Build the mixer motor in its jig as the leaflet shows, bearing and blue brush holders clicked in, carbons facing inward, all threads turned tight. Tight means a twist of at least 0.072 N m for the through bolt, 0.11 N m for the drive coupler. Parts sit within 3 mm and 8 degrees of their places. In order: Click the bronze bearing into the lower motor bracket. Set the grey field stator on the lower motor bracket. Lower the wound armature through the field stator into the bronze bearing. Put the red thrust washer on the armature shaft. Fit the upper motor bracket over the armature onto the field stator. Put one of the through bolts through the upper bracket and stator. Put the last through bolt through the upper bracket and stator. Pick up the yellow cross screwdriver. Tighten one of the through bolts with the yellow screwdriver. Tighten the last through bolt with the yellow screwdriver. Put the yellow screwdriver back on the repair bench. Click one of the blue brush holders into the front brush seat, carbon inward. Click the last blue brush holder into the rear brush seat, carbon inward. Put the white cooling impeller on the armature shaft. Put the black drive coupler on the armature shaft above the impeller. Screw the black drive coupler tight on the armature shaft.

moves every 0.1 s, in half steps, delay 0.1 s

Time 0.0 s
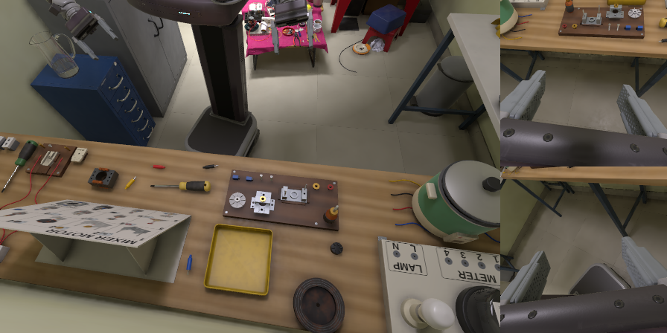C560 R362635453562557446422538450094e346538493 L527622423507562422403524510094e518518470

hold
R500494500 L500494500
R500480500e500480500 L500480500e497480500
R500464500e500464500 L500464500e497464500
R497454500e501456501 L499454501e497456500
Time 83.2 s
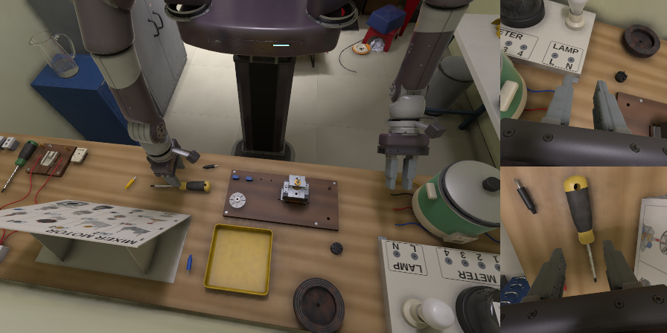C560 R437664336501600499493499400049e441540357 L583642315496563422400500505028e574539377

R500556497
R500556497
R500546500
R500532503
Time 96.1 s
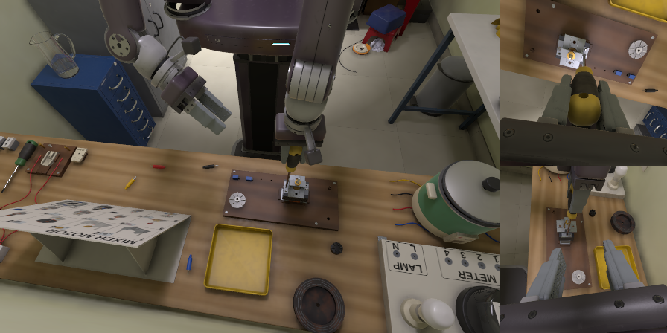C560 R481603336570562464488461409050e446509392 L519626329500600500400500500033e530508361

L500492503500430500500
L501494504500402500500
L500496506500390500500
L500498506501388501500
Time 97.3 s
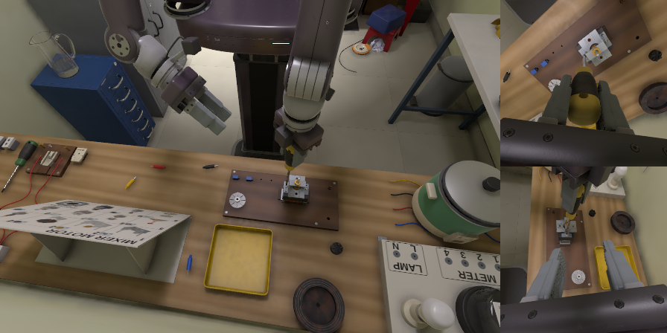C560 R481603336570562464488461409050e446509392 L518626329500600500574500432033e529507361

L499498501500388503500
L500498500500388503500
L500498500500388503500
L500500500500388503500
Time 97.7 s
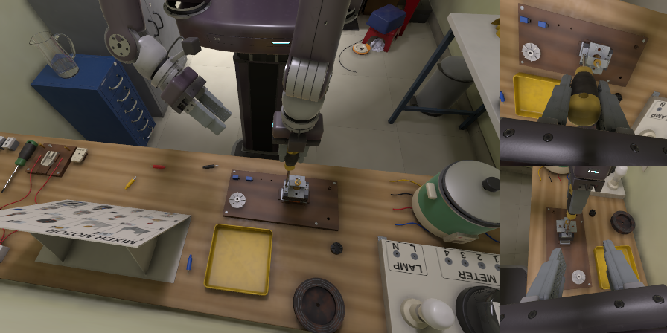C560 R481603336570562464488461409050e446509392 L518626329500600500599500512033e529507361

L500500500499386501500
L500498500499388501500
L501498499500388503500
L503498500500388503500
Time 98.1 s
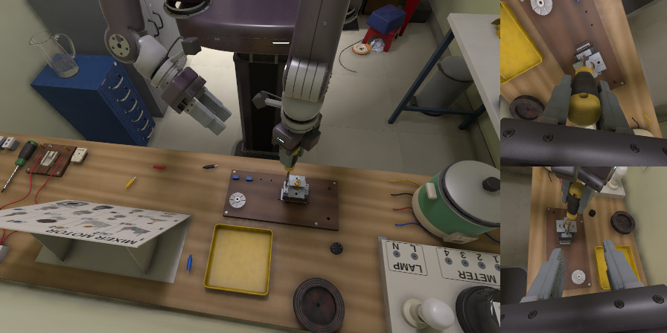C560 R481603336570562464488461409050e446509392 L518626329500600500555500583033e530507361

L503500503500388500500
L501500501500396500500
L501502501499436501500
L500506503499486501500
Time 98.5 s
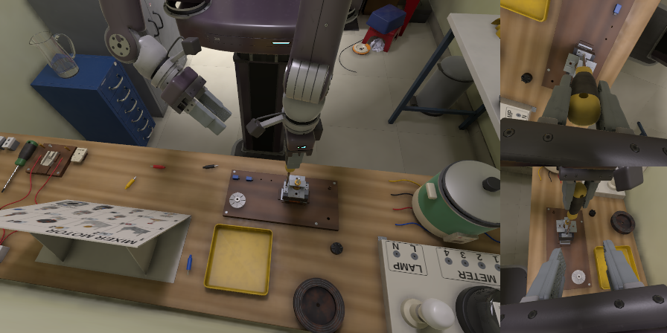C560 R481603336570562464488461409050e446509392 L519626328501600500490500600033e529508361

L500508503500542500500
L499506501500586500500
L499506501500604500500
L497506503500608500500
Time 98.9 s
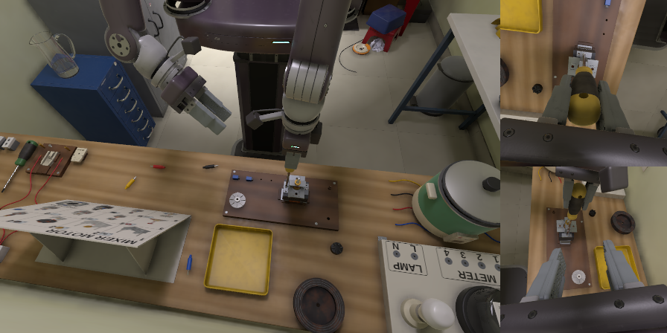C560 R481603337570562464488461409050e446509392 L519627329501600500539500592033e529508361

L499506504500610500500
L499504504500610500500
L499504504500608500500
L500504506500608500500
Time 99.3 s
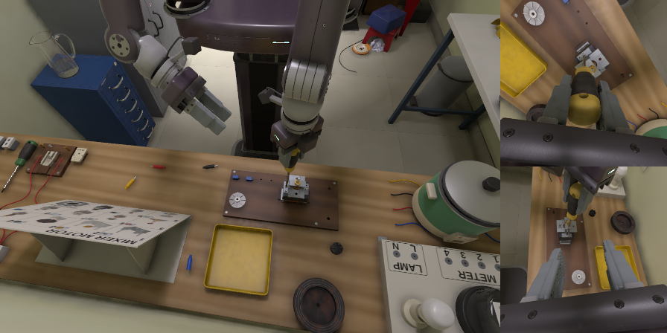C560 R481603336570562464488461409050e446509392 L518627329501600499594500535033e529508361

L500504506500608500500
L500504506501608499500
L500504506501610499500
L503504506503610500500
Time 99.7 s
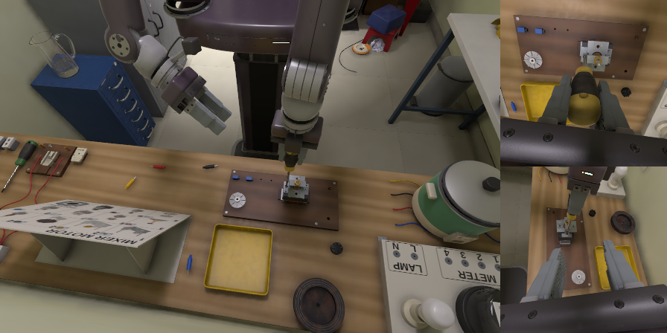C560 R481603336570562464488461409050e446509392 L518627329501600499589499455033e529508361

L503504506503608500500
L503504506500608500500
L503504506500608500500
L501504504501608499500
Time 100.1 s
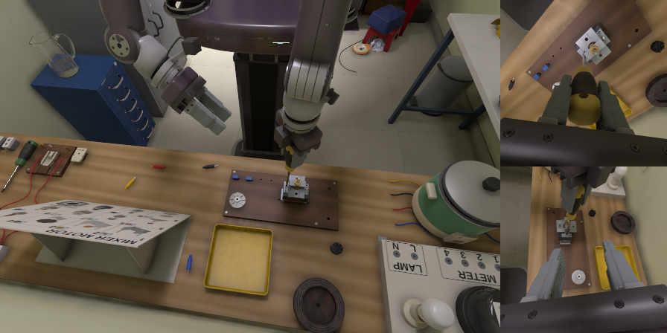C560 R481603336570562464488461409050e446509392 L519627329500600500538500408033e530508362

L501504504500610497500
L503504503501608499500
L503504503501608499500
L504504504499608499500
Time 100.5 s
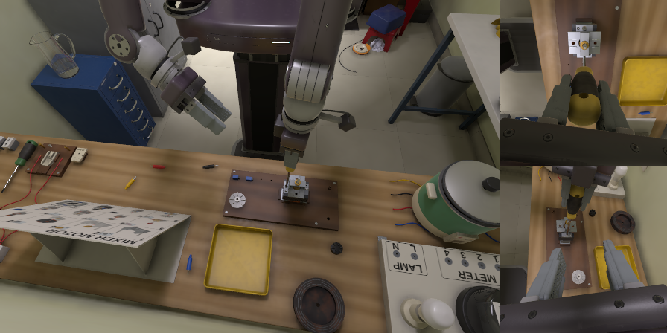C560 R481603336570562464488461409050e446509392 L519627329500600500450500413033e530508361

L503504503499610499500
L503504500500610497500
L503504500500608497500
L501504501499600499500
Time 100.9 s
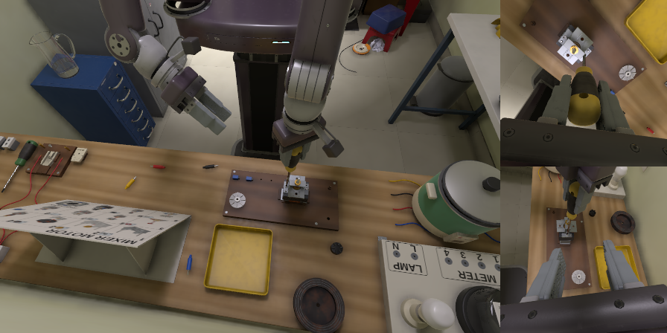C560 R481603336570562464488461409050e446509392 L519627329500600500403500478033e530508361

L501504501500564500500
hold
hold
hold
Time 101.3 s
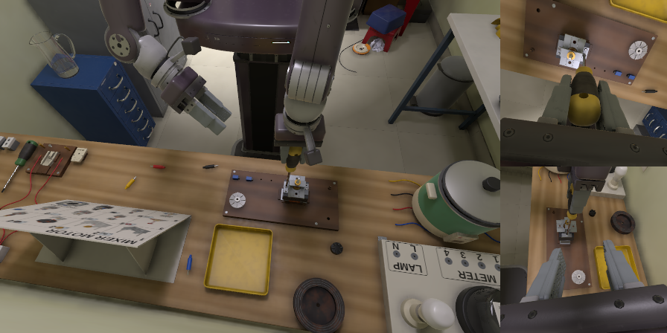C560 R481603336570562464488461409050e446509392 L519627329500600500400500505033e530508361

L501498504500484500500
L501494504500462500500
L501492504500430500500
L501494504500402500500
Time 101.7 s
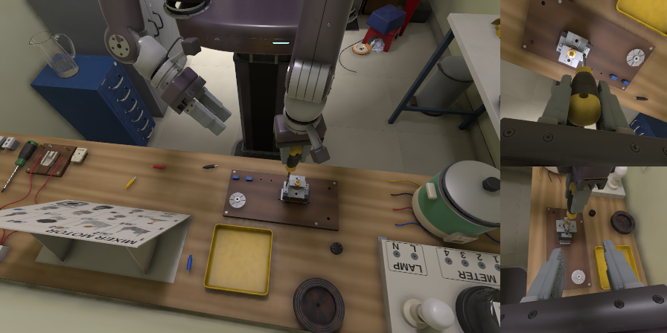C560 R481603336570562464488461409050e446509392 L519626329500600500403500474033e530508362

L499496504500392500500
L499498504501388501500
L500498503500388503500
L500498503499388501500
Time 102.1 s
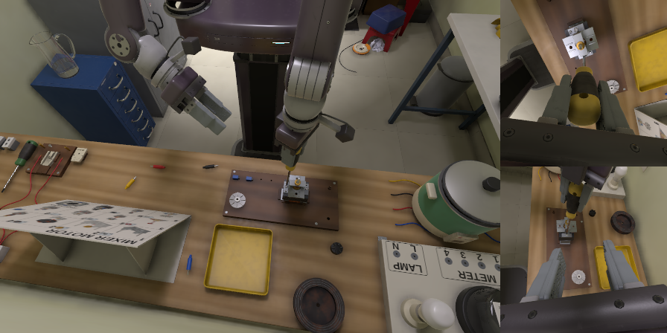C560 R481603336570562464488461409050e446509392 L519626329500600500455500410033e530508362

L497498503500388500500
L497498503501388501500
L499498501501388501500
L499498501501388501500
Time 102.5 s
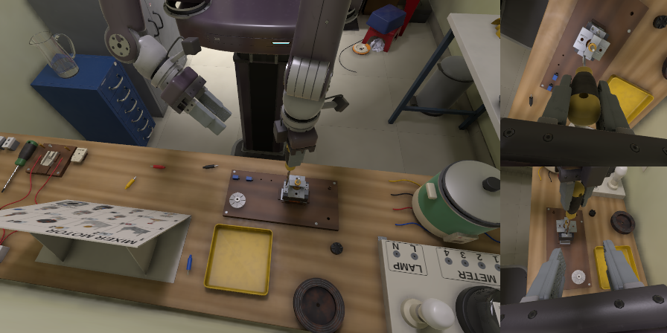C560 R481603336570562464488461409050e446509392 L519626330500600500539500408033e530508362

L499500501499388501500
L499500501499388501500
L499498501501388501500
L500498500501388501500
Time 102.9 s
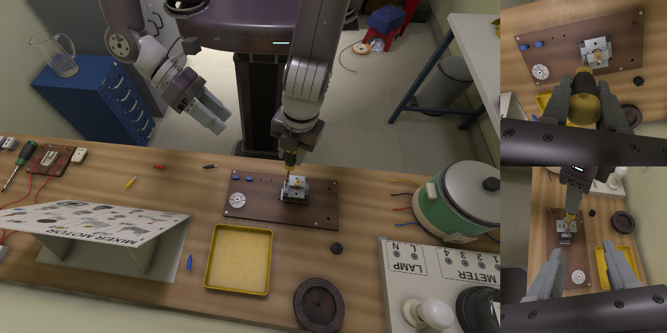C560 R481603336570562464488461409050e446509392 L518626329500600500595500470033e529508362

L500498500500388503500
L500498500499388501500
L500498500499388501500
L501498501500388503500
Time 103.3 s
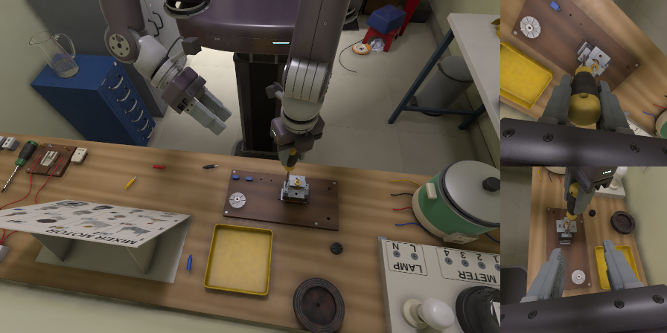C560 R481603336570562464488461409050e446509392 L518626329500600500585500553033e529508362

L503498500500388503500
L503498500500388500500
L501498501500386500500
L501500501499396501500
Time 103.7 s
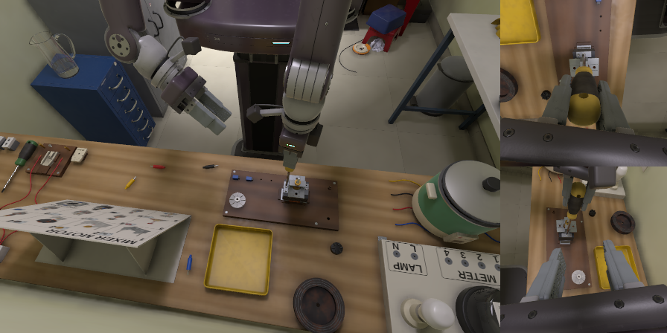C560 R481603336570562464488461409050e446509392 L519626329500600500515500599033e530508362

L501504501499436501500
L501506501500486500500
L499506501500542500500
L497504503500586500500
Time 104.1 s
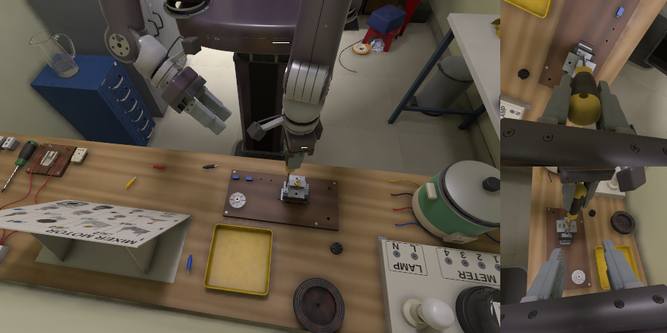C560 R481603337570562464488461409050e446509392 L519627328501600500501500600033e530509362

L499504504500604500500
L499504504500608500500
L499504504500608500500
L499504504500610500500
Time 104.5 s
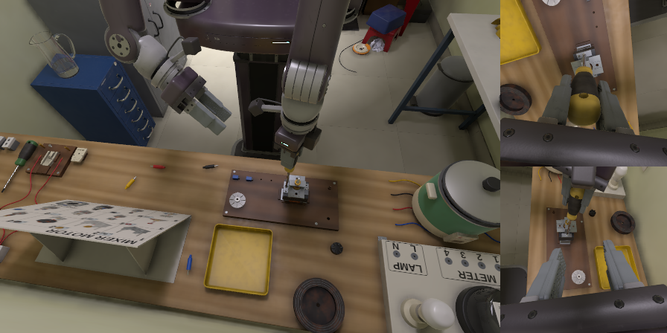C560 R481603336570562464488461409050e446509392 L518627329501600500565500576033e529509362

L499504504501608501500
L500504506501608501500
L500504506500608500500
L500504506500608500500
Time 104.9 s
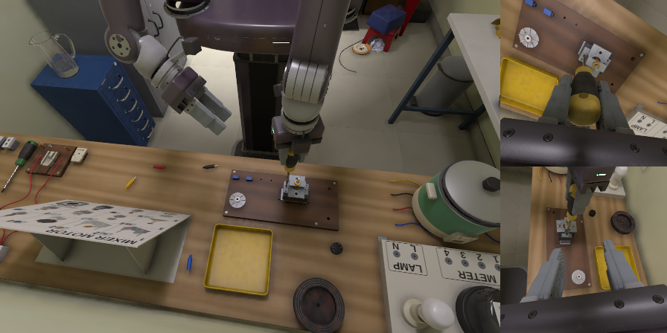C560 R481603336570562464488461409050e446509392 L518627329500600499600500505033e529509362

L500504506501608499500
L500504506501610499500
L503504506501610499500
L503504506501608501500
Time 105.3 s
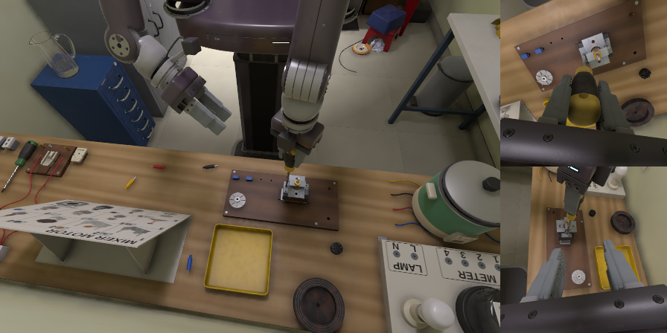C560 R481603336570562464488461409050e446509392 L518627329500600500564499423033e530509362

L503504506501608499500
L503504506501610499500
L504504504501610499500
L503504503501608499500
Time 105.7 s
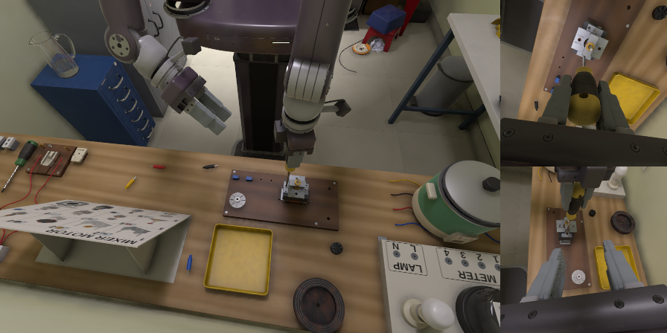C560 R481603336570562464488461409050e446509392 L519627329500600500498500400033e530508362

L503504503500608497500
L503504503500608497500
L503504503500608497500
L503504503499608499500
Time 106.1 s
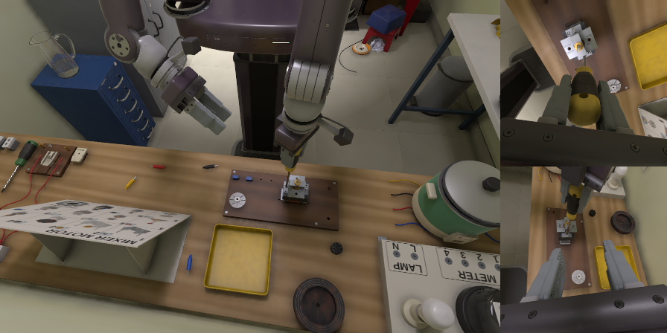C560 R481603336570562464488461409050e446509392 L519627329500600500426500433033e530509362

L504504501500610500500
L503504500501602499500
L501504501499564499500
hold
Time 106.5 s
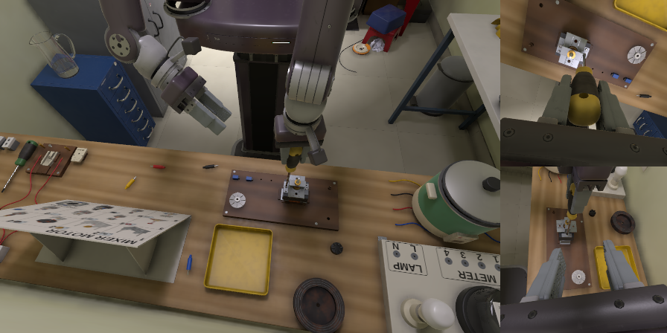C560 R481603336570562464488461409050e446509392 L519627329500600500400500504033e530509362

hold
L501504501500502500500
hold
hold
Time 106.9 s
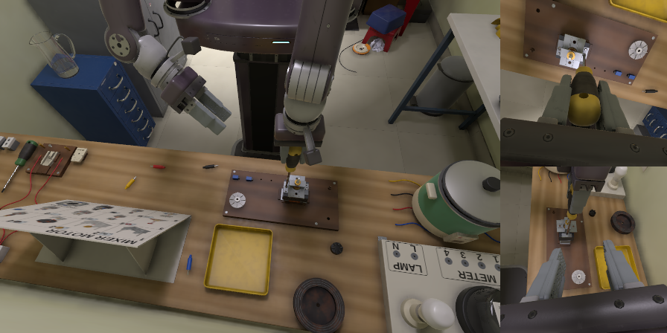C560 R481603337570562464488461409050e446509392 L519627329500600500400500505033e530509362

L501498504500484500500
L501492504500460500500
L501492504500430500500
L501494504500404500500
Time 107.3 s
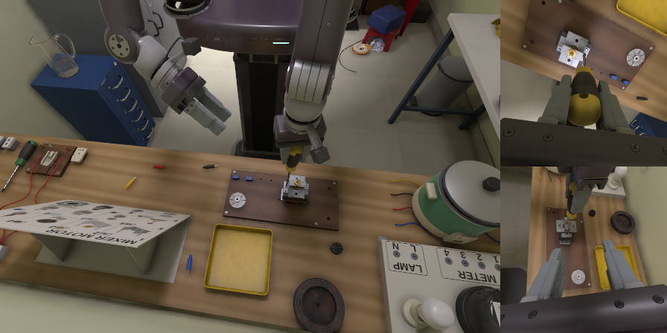C560 R481603336570562464488461409050e446509392 L519626329500600500403500475033e530508363

L499496504500390500500
L499498504500388500500
L499498504500388503500
L500498503500388503500
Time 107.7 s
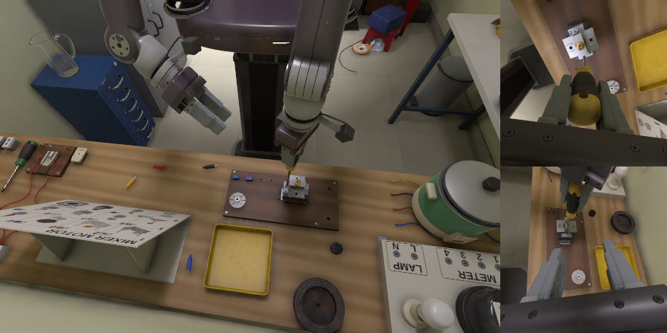C560 R481603336570562464488461409050e446509392 L519626330500600500455500411033e530508363

L500500503500388500500
L497500503500386500500
L497498503501388501500
L499498501500388503500
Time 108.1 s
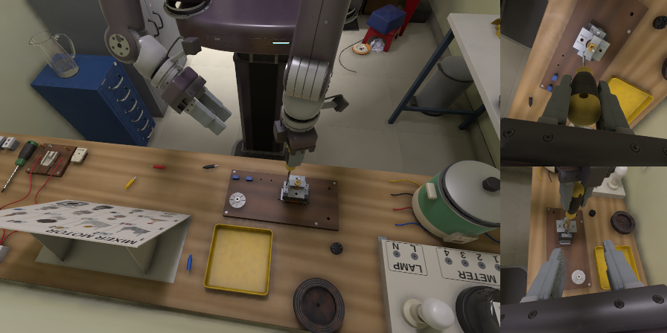C560 R481603336570562464488461409050e446509392 L518626330500600500538500408033e530508363

Re501500501 L500498500499386501500e499496493
L499498501501388501500
L497498500501390501500
L500500500499388501500
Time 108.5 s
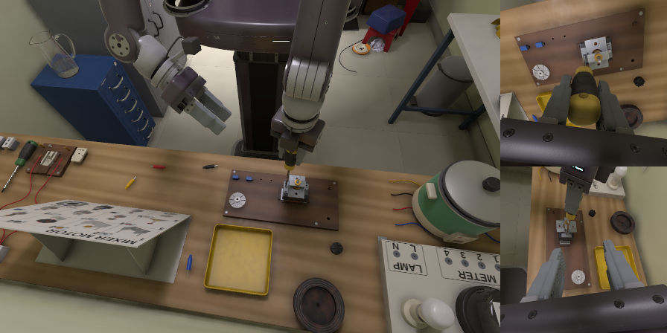C560 R481603336570562464488461409050e446509393 L518626329500600501591500460033e530508362

L500498500499388501500
L500498500500388503500
L501498499501388501500
L503498500500386500500
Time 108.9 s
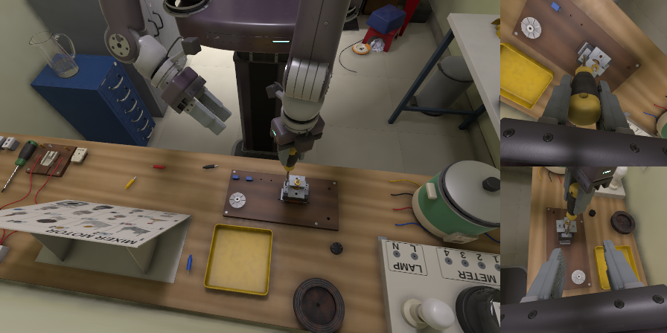C560 R481603336570562464488461409050e446509393 L518626329500600500585500552033e530508362

L501498501499388501500
L501498501499388501500
L503498500501388501500
L501500501501396501500
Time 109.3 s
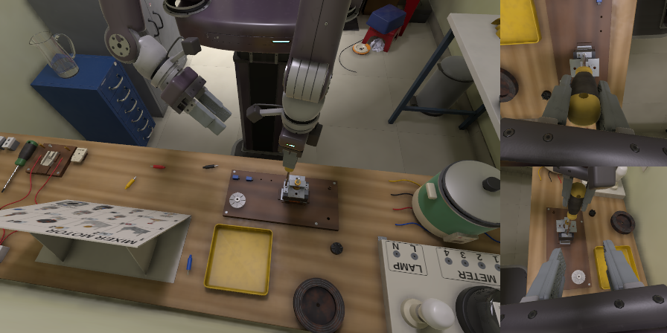C560 R481603336570562464488461409050e447509393 L518626329500600500515500599033e530508362

L503504503500436500500
L500508503499486501500
L500506503500542500500
L497504503500586500500
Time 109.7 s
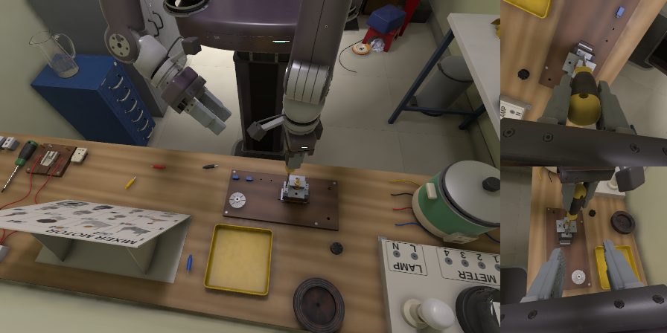C560 R481603337570562464488461409050e446509393 L519627329501600500493500600033e530508361

L497504503500604500500
L497504503500608500500
L499504504500608500500
L499504504501608501500
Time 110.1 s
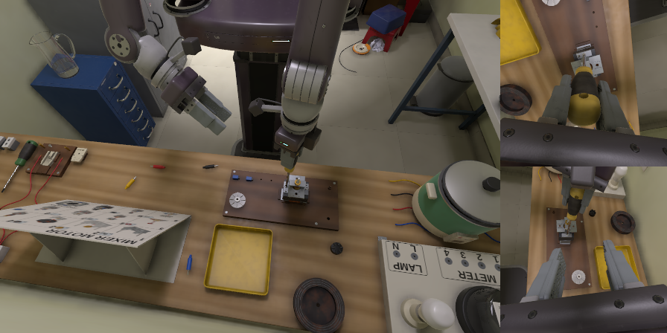C560 R481603336570562464488461409050e446509392 L518627329501600499573500569033e529509362

L499504504501608501500
L500504506500608500500
L500504506500608500500
L500504506501608499500
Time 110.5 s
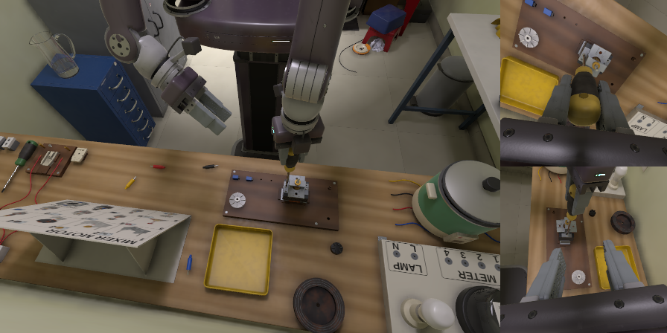C560 R481603336570562464488461409050e446509393 L518627329500600499600500505033e529508362

L500504506501610499500
L501504507501610499500
L503504506501608499500
L503504506501608499500
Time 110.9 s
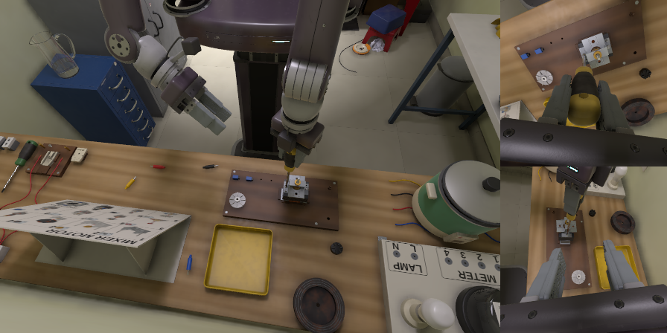C560 R481603336570562464488461409050e446509393 L518627329500600499564499423033e529508362

L503504506501608499500
L503504506501608499500
L504504504501608499500
L504504504501610499500
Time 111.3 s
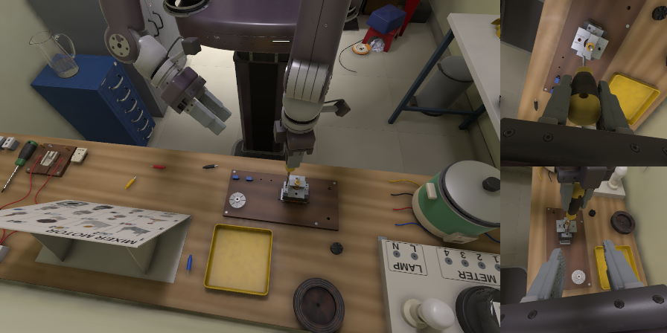C560 R481603336570562464488461409050e446509393 L519627329500600500499500400033e530508362

L503504503501610499500
L503504503500608497500
L503504503500608497500
L503502503499608499500
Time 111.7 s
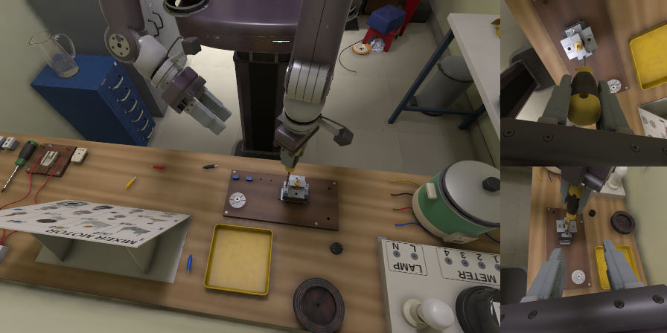C560 R481603336570562464488461409050e446509393 L519627329500600500419500441033e530509362

L504502501500608500500
L503502500501602499500
L501502501500564497500
hold
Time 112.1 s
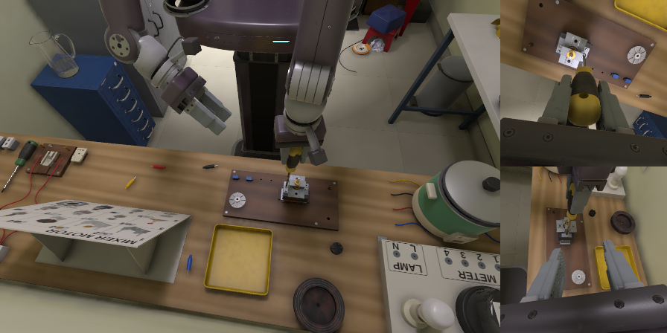C560 R481603336570562464488461409050e446509393 L519627329500600500400500504033e530509361

hold
L503502503500502500500
hold
hold
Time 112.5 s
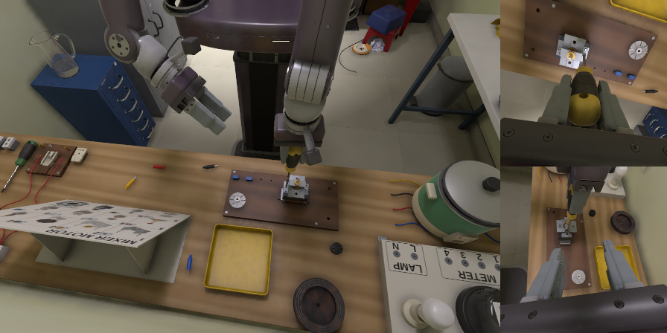C560 R481603336570562464488461409050e446509393 L519627329500600500400500505033e530509362

L500498503500484500500
L500492503500462500500
L501492504500430500500
L501496504500402500500
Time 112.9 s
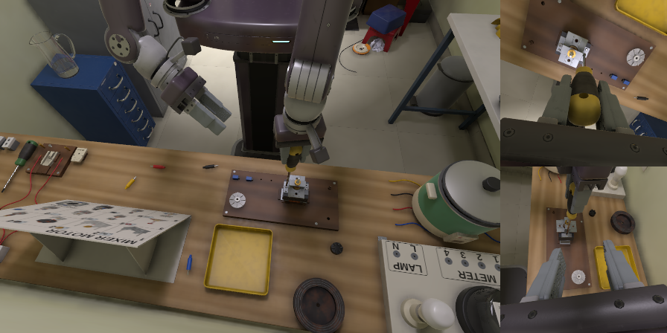C560 R481603336570562464488461409050e447509393 L519626329500600500403500475033e530508362

L499498504501390501500
L499498504501388501500
L500498503500386500500
L500498503500388500500
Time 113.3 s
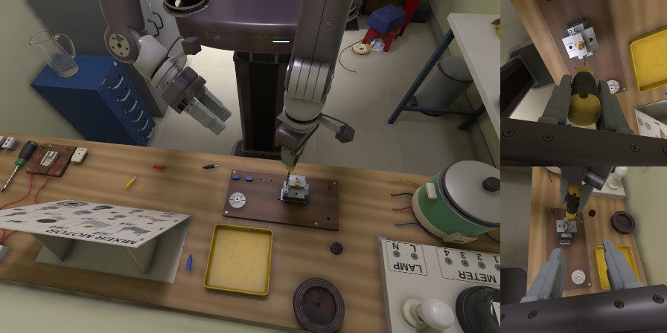C560 R481603336570562464488461409050e447509393 L519626330500600500456500410033e530508362

L499498504499390501500
L497498503499388501500
L499498501501386501500
L499498501501388501500
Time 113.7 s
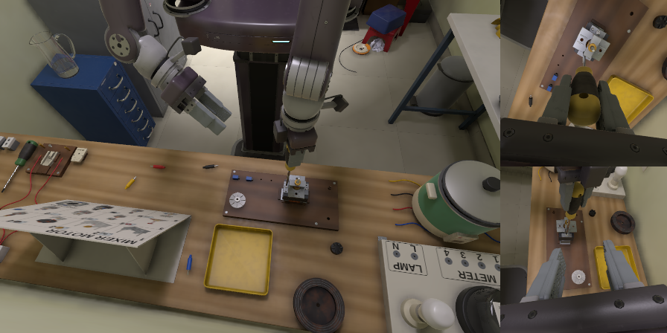C560 R481603336570562464488461409050e447509393 L519626330500600500529500404033e530508363

L499498501500388503500
L499498501499388501500
L500498500500388500500
L499498499501388501500
